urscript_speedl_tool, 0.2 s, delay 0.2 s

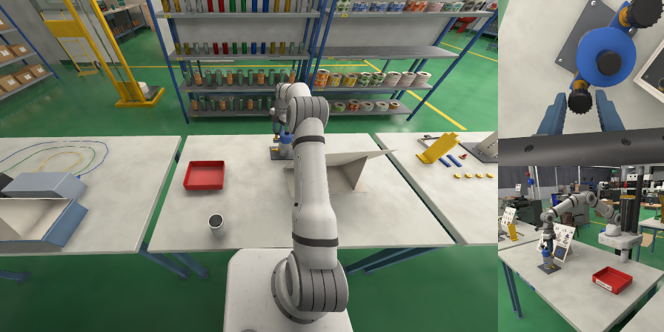R 160 569 760, -1 100 0, 62 0 -79, 36. Base. Head 0 49. Camera 1604, 0 75 66, 100 0 0

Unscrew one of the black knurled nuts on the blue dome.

speedl(in_tool([0.000, -0.002, -0.001, -0.01, 0.00, 2.08]), a=5)
rq_move(172)
set_base([0.000, 0.000, 0.00])
set_head([0.00, 0.00])
